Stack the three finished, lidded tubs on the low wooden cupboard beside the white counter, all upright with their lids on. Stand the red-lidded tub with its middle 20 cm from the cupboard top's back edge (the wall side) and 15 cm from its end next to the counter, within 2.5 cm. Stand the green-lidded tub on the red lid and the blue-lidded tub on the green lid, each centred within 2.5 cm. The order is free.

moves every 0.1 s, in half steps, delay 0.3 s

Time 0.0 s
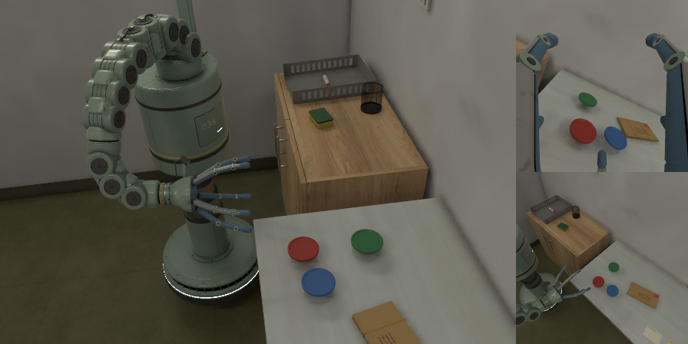C538 R475702492600507500497543410182t500400692i595469692m559581692r441581692l405469692e389650514

hold
R506502500t500506500i494502500m497495500r503495500l506502500
R517504502500502502500t500512500i489504500m493491500r507491500l511504500
R532508504504506507500t500511500i489504500m493491500r507491500l511504500
R541514506508512515500t500509500i490503500m494491500r506491500l510503500
R541516508509518520500t500506500i490503500m494491500r506491500l510503500
R537516507511520526500t500505500i490503500m494491500r506491500l510503500
R532514506511522528500t500505500i490503500m494491500r506491500l510503500
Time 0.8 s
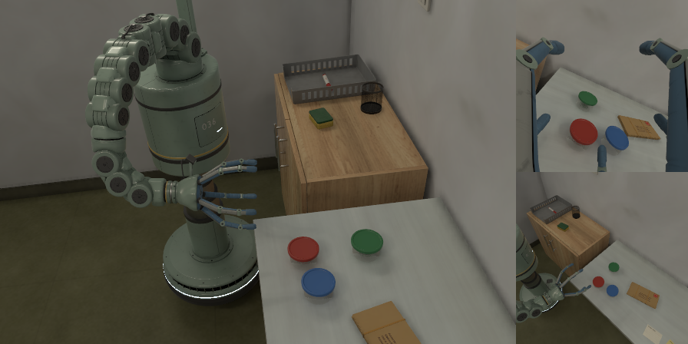C538 R481704493599512495490545411161t500413692i582473692m551570692r449570692l418473692e394647514

R530512505512522530500t500507500i490503500m494491500r506491500l510503500
R530514505512522530500t500508500i489503500m494491500r506491500l510503500
R530516505514522530500t500509500i496501500m498497500r502497500l504501500
R530514503514522530500t500509500i496501500m497497500r503497500l504501500
R530514503514522530500t500509500i498501500l503501500
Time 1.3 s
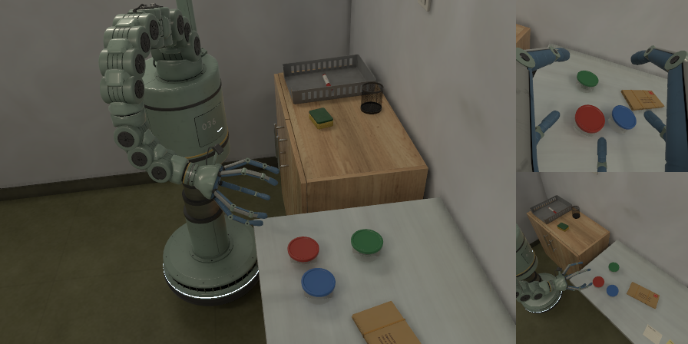C538 R489710493590537478461548421130t500424692i566479692m540556692r460556692l434479692e408630518

R529514501511522528500t500503500i489504500m493491500r507491500l511503500
R530518505513522528500t500518499i467511496m480472496r520472496l533511496
R532516502514522530500t500501500i501500500m501501500r500501500l499500500
R532518502514522530500
R530520503512522530500t500492500m512516501
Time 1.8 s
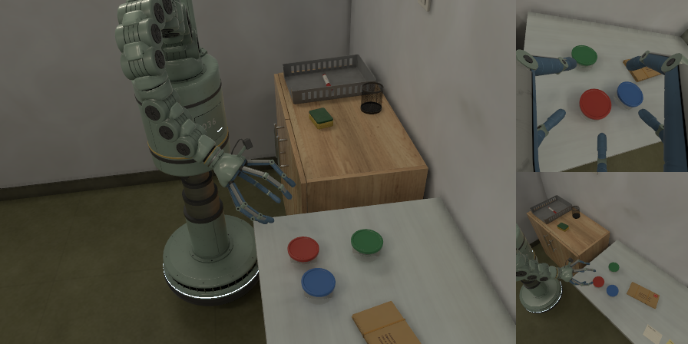C538 R496716493572561466434543438100t500437692i550484691m531543691r469543691l450484691e423618524

R527518500512524530500
R529520499512524530500e649464535
R530522497511524528500e653474542
R530526495511524528500e641490543
R530530495511522526500e621508538
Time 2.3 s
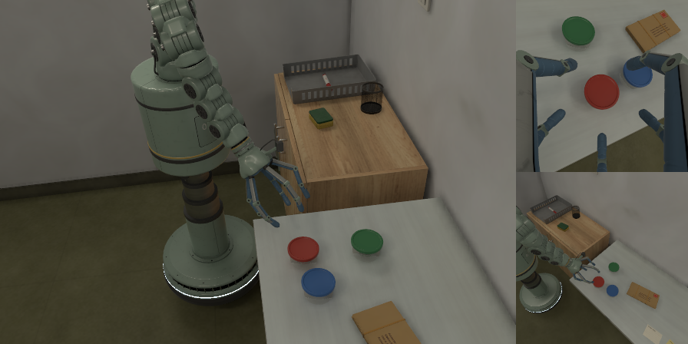C538 R502722494545581464414529458115t500436692i561480692m538552691r462552692l439480692e453608531

R529536493507518521500
R525542492504512516500
R517540494502506508500
R509528494
R503512495
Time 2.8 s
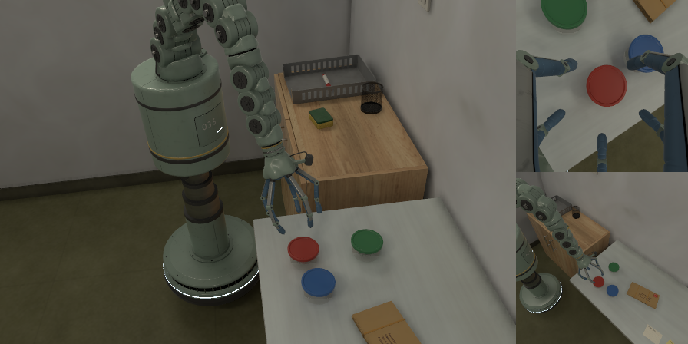C538 R508732493522592466404513476116t500436692i561480692m538552691r462552692l439480692e480611537

R500506498
hold
hold
hold
R499506496
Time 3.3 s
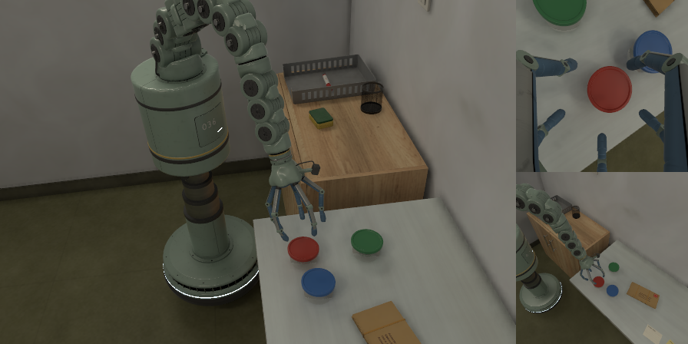C538 R509736492520592466404512476116t500436692i561480692m538552691r462552692l439480692e482615537

R497512488
R497526478500496500500
R497536470498492500500
R501544469498492499500
R504548474498494499500
R502546485
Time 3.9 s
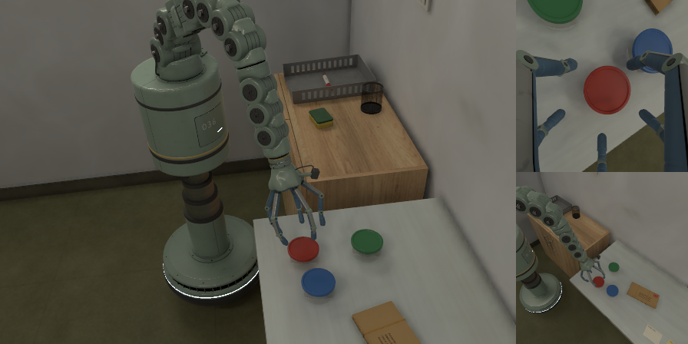C538 R508740489521592466404512475116t500436692i561480692m538552691r462552692l439480692e480621532

R505534488
R504524493
R503516495
hold
hold
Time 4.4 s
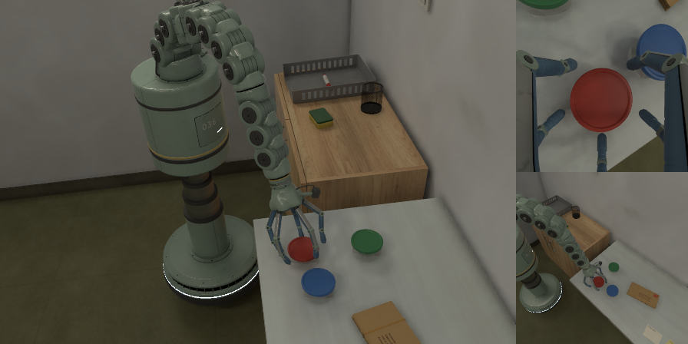C538 R509751484522591466405512471116t500436692i561480692m538552691r462552692l439480692e480632528

hold
R500500500
Rt500505500i498501500m498498500r501498500l502501500
Rt500507500i496501500m497496500r503496500l504501500
Rm497496500
Rt500502500i496501500m497496500r503496500l504501500
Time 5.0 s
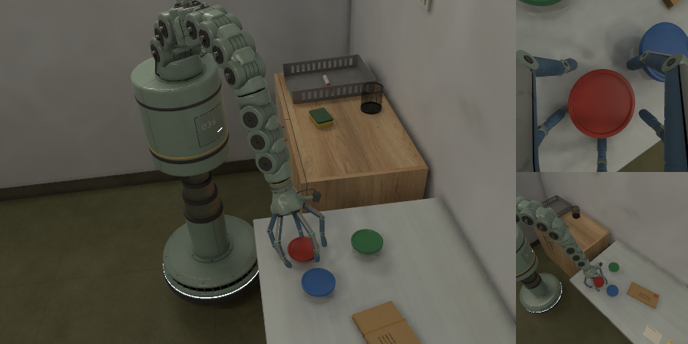C538 R509753483522591466405512471115t500437692i561480692m537552691r463552692l439480692e480633528

Rt500501500i496501500m497496500r503496500l504501500
Rt500504500i496501500m497496500r503496500l504501500
Ri496501500m497496500r503496500l505501500
Rt500505500i495501500m497496500r503496500l505501500
Rt500505500i495501500m497496500r503496500l505502500
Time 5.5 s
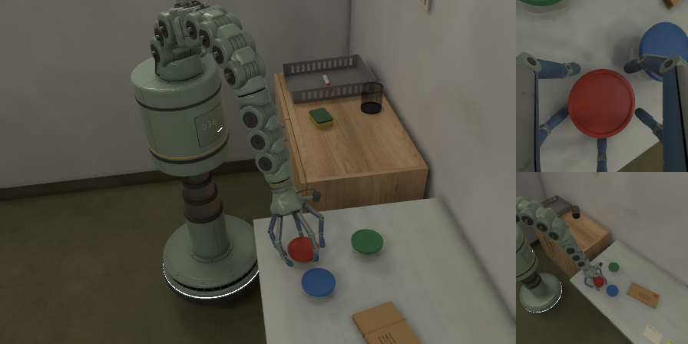C538 R509753483522591466405512471099t500444692i554482692m533545691r467545692l446482692e480633528

Rt500505500i495502500m497496500r503496500l505502500
Rt500505500i495502500m497496500r503496500l505502500
Rt500505500i495502500m497496500r503496500l505502500
Rt500501500i500500499m497496500r500499500l505502500
Rt500501500i498501500m499499500r501499500l502501500
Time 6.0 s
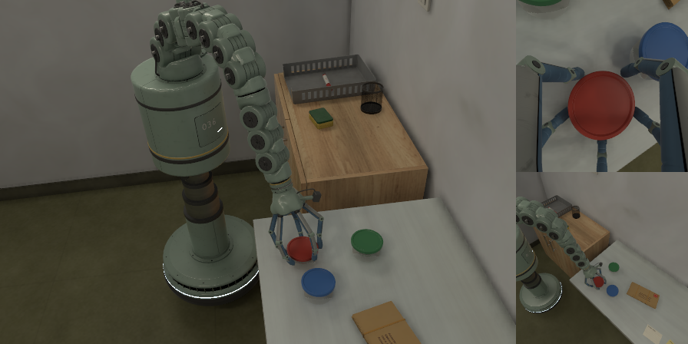C538 R509753483522591466405512471085t500451692i548484692m528539691r471540692l453485692e480633528

Rt500506499i492503499m496494499r505493499l507502499
Rt500511498i485505498m492489498r509487497l513504497
Rt500513498i482506497m490486497r511485497l517506497
Rr511485497
Rm492489498
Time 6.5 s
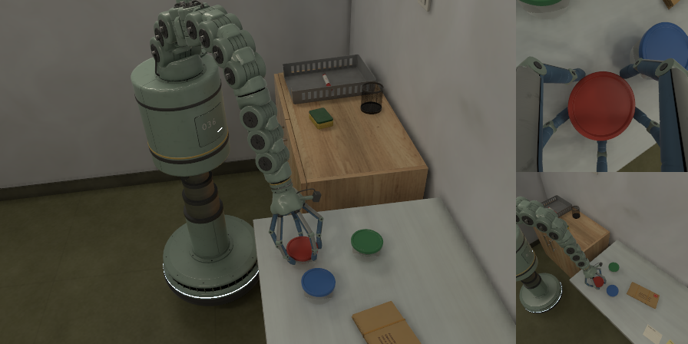C538 R509753483522591466405512471081t500453691i546485691m526536691r472539692l455485692e480633528

Rl516505497
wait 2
R500492500
R503480503
R510466516
R519458534
R531456558
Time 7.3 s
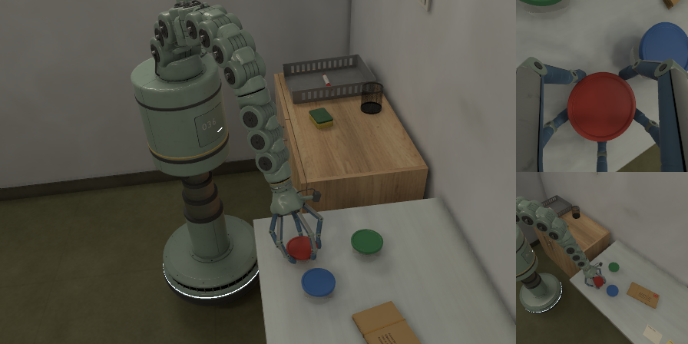C538 R509751484522591466405512471079t500454691i545485691m526535691r472538691l455485691e480631529

R540460579502496500500i485504498m492490498r510484497
R543468592502492501500i485504498r510484497
R548474593502488501500i484504498r510484497
R549478597502480501500i484504498r510484497e543472574
R551480599502474501500i484504498m492490498r509484497
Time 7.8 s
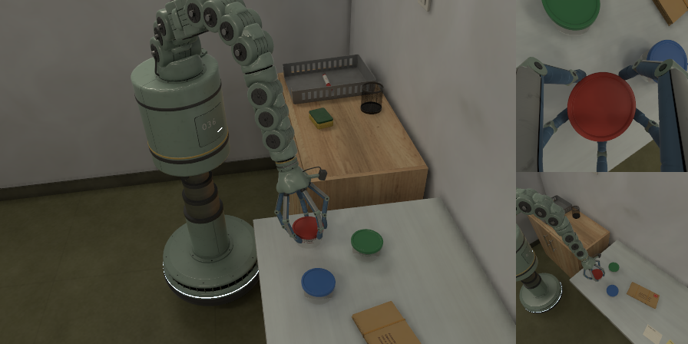C538 R517741498523591466406512469079t500454691i545485691m526535691r472538691l455485691e490619544

R551482599503470503500i485504498m492490498r509484497
R549484599503468503500i485504498m492490498r509484497e527478557
R549486597504466501500i485504498m492490498r509484497e524484556
R551488597504466501500i484503498m491490498r509484497e521482550
R551490597503468503500i484503498m491490498r509484497e521484542
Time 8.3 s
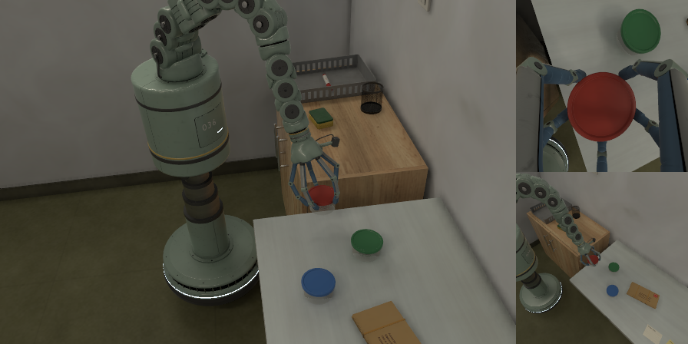C538 R530735523528592472414511450079t500454691i545485691m526535691r472538691l455485691e500613564

R551490599502468501500i484503498m491490498r509484497
R549490597502468501500i484503498m491490498r509484497
R549492597502468501500i485503498m491490498r509483497
R549494597502468501500i485503498m491490498r509483497l517505497
R548496595502468501500i485503498m491491498r509483497
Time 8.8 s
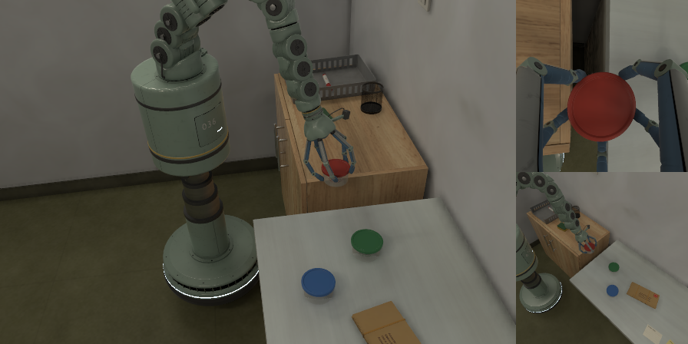C538 R544731550533593482432510427079t500454691i545485691m526535691r472538691l455485691e506609579

R550498595502472501500i485503498m491491498r509483497
R552502594502476501500i485503498m491491498r509483497e513510519
R547506589502484501500i485503498m491491498r508484497
R537512584502490501500i485503498m491491498r508484497
R533518566500494498500i485503498m491491498r509483497
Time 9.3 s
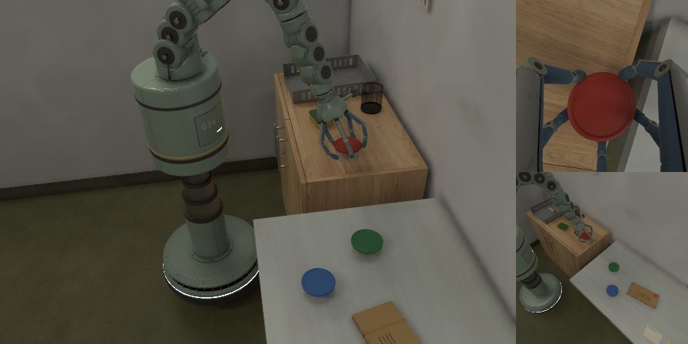C538 R558730577535593493455510411079t500454691i545485691m526535691r472538691l455486691e511608585

R524526546i485503498m491491498r509483497
R512526524i485503498m491491498r508483497
R506518509i485503498m491491498r508483497
R502510501i485503498m491491498r508483497l517505497
Ri485503498m491491498r508483497
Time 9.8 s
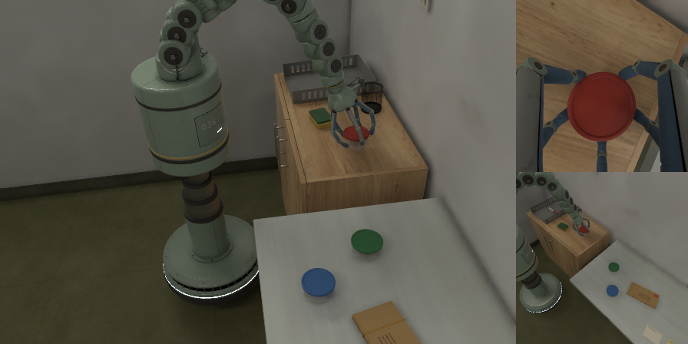C538 R566735594535594496461510408079t500454691i545485691m526535691r472538691l455486691e517614597

Ri485502498m492491498r508483497
Ri485502498m492491498r508483497l518505497
Ri485502498m492491498r508483497
R500504500i485502498m492491498r508483497
R500508500i485502498m492491498r508483497
R500510500502500500500i485502498m492492498r508483497
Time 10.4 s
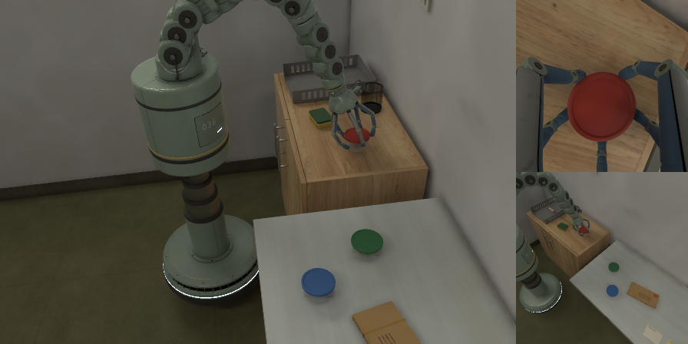C538 R567737595535593496461511409079t500454691i545485691m526535691r472538691l456486691e517616597

R500510500t500512498i485502498m492492498r508483497
R500510500502500500500i485502498m492492498r508483497
R500510500i485502498m491492498r508483497
R500508498i485502498m491492498r508483497
R500508498i486502498m491492498r508483497
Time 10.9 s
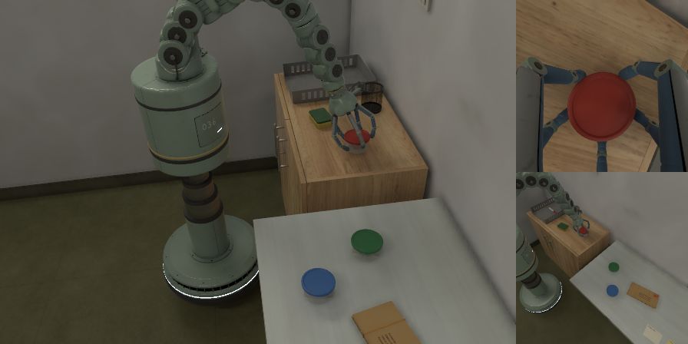C538 R567739595536593497461512409079t500454691i545485691m526535691r472538691l456486691e518618597

R500508500i485502498m492492498r507483497
R500500500i485502498m492492498r507484497
Ri485502498m492492498r507484497l516505497
Ri485502498m492492498r507484497l517505497
Ri486502498m492492498r507484497
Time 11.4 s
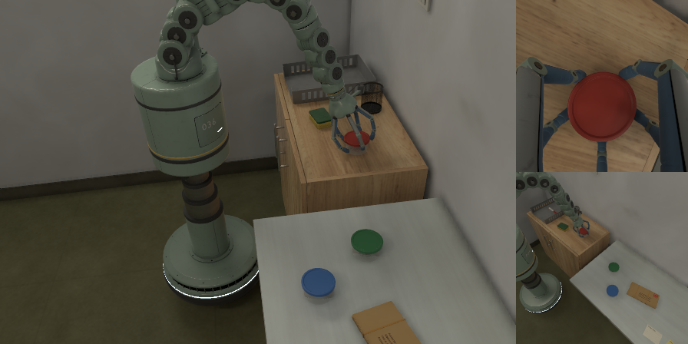C538 R567741595536593497461512409078t500454691i545485691m526535691r472538691l456486691e518619597

Ri486502498m492492498r507484497
Ri486502498m492492498r507484497
Rt500507499i491501499m495495499r505489499l511503498
Rt500502500i498500500m499499500r501497500l503501500
Rt500499500i501500500m500501500r500501500l499500500
Rt500499500i501500500m501501500r499501500l499500500
Rt500498500i502499500m501502500r499501500l498499500
Rt500498500i502499500m501502500r499502500l498499500
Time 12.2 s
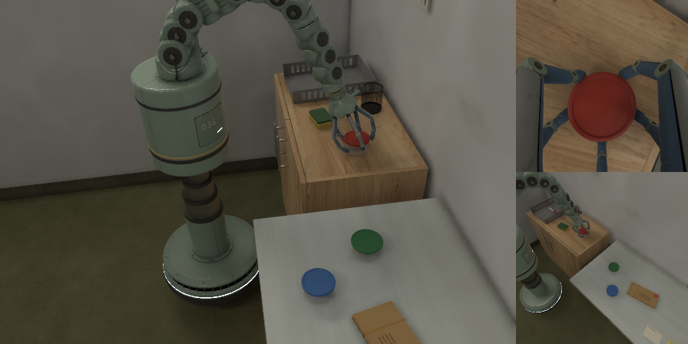C538 R567741595536593497461512409081t500453691i546485692m526536691r472539691l455485692e518619597

Rt500493500i506498500m505507500r496505500l494498500
Rt500491500i508497500m507509500r494508500l491497500
Ri506498500m506508500r496505500l493498500
Rt500496500
hold
hold
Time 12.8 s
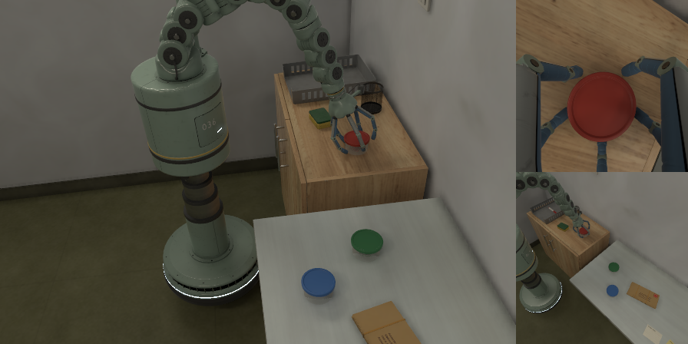C538 R567741595536593497461512409099t500444691i554482692m532544691r467546692l447483692e518619597

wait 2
R498488500t500496500i504499500m502503500r498503500l496499500
R494474500t500494500i506498500m504505500r496505500l494498500
R488450493
R481434482
R476426461500504500500
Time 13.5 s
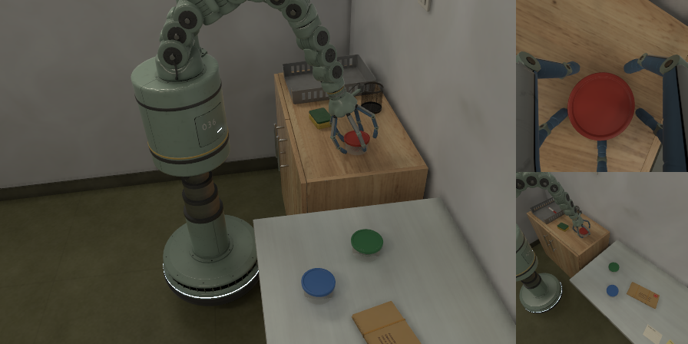C538 R567738595536593497461512409110t500438691i558481692m536549691r464549692l442481692e517616597

R475430434500508500500
R478446413500516500500
R477468401500524500500
R485482399498530499500
R487492398498536499500e494494467
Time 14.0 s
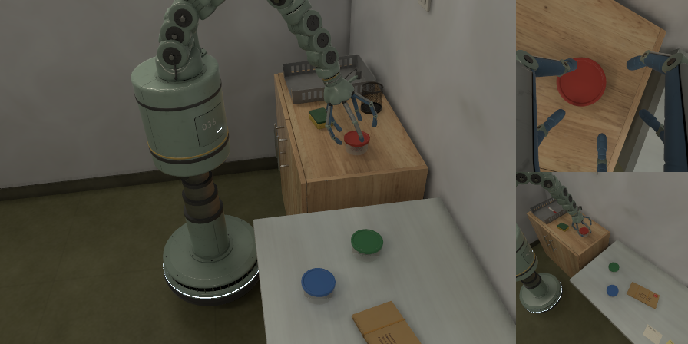C538 R560721581536593495456513411115t500436691i561480692m538552691r462552691l439480692e506602583

R489500398498538499500e501502471
R490504395498538499500
R493508397496540499500
R493510397496540499500
R495516398496538499500
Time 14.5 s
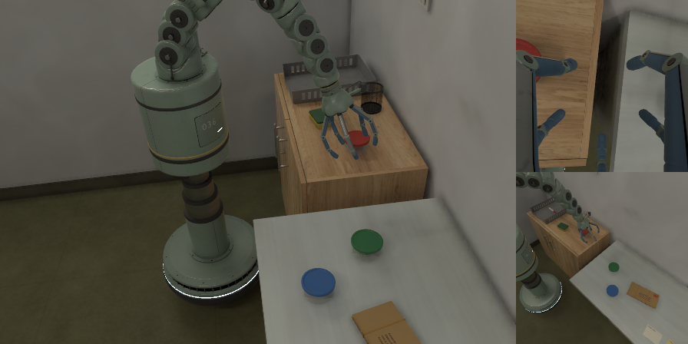C538 R556719553534592483430513430115t500436691i561480692m538552691r462552691l439480692e502602571

R497516398495538497500
R497518398495540497500
R499520395495538497500
R499526395496536499500
R498530393494532500500
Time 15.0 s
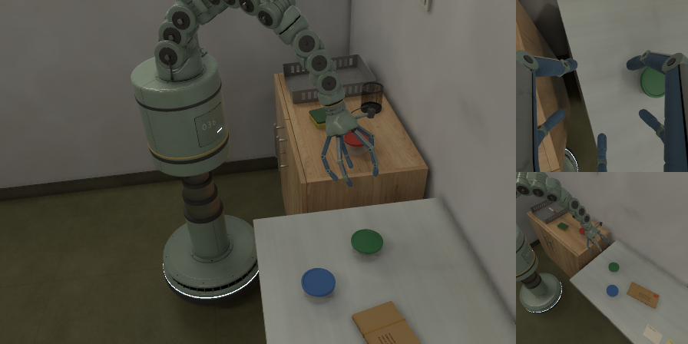C538 R553723525527592470410513459115t500436691i561480692m538552691r462552691l439480692e503610562

R500532399494524500500
R501532411496514499500
R501532430
R502532450498502499500
R505526470
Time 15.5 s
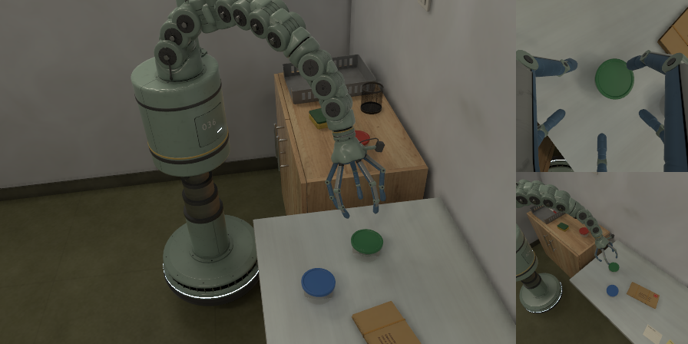C538 R552730498518591463402513483115t500436691i561480692m538552691r462552691l439480692e508624553

R503520487
R503510497
hold
hold
R500500500
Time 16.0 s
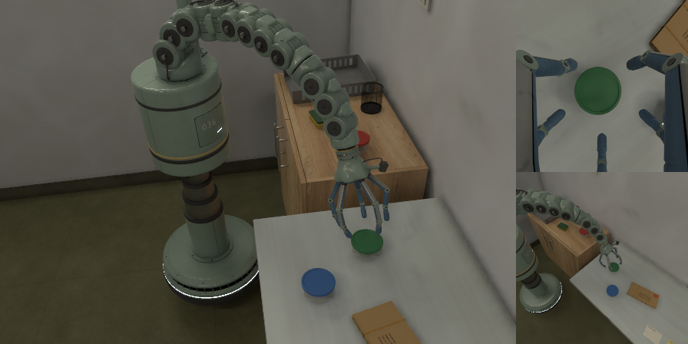C538 R552737490518591462402513484115t500436691i561480692m538552691r462552691l439480692e509632549

hold
R501510498
R503522495
R506540492
R507552488498500499500
R507554488
